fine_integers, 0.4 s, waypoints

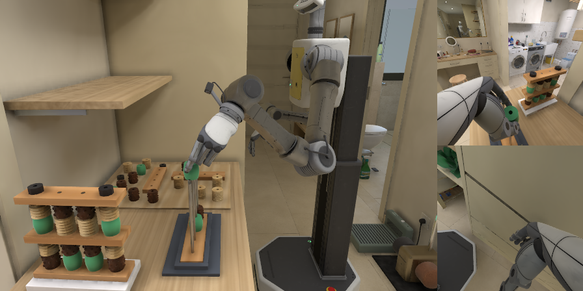R 223 -246 842, -38 0 -93, 93 2 -38, 104, tips 9 -10 133, 25 112 135, 7 113 135, -11 113 131. L 529 680 1129, 54 -10 -84, -15 -99 3, 19, tips 15 -26 134, 16 -75 135, 7 -48 68, -11 -46 61. Base. Camera 446 1361 1400, 2 -95 -31, -100 -2 -1
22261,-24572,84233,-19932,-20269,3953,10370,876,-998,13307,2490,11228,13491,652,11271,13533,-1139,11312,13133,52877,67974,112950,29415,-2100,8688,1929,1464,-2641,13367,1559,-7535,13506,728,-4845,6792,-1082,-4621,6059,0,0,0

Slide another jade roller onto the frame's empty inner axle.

22257,-24579,84233,-19937,-20273,3954,10370,877,-993,13309,2491,11221,13493,655,11266,13535,-1140,11305,13136,52921,67970,102263,29414,-2101,8689,395,1361,-5131,12578,1992,-5105,12712,727,-4797,6837,-1078,-4542,6111,-3,13,0
